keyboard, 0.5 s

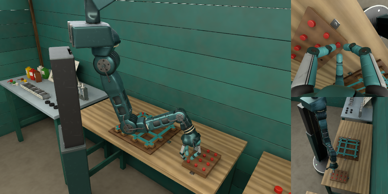R 246 773 912, -1 100 1, -90 -1 44, 24, tips 0 -20 153, 18 10 153, -18 10 153. Base. Camera 836, 1 43 90, 100 -2 0

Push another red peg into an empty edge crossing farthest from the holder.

> d2 f3 s2 x1
